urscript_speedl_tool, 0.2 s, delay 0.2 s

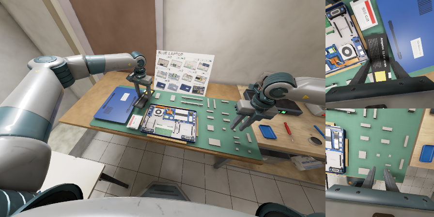R 376 481 287, 0 100 0, 98 0 -22, 31. L -130 523 560, 0 100 0, -91 0 41, 72. Base. Camera 599, 0 76 65, 100 0 0

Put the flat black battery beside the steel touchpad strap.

speedl(in_tool([0.000, 0.000, 0.000, 0.00, 0.00, 0.00]), a=5) # right
rq_move(193) # right
speedl(in_tool([0.046, -0.104, -0.005, 0.02, 0.02, 0.71]), a=5) # left
rq_move(119) # left
set_base([0.000, 0.000, 0.00])
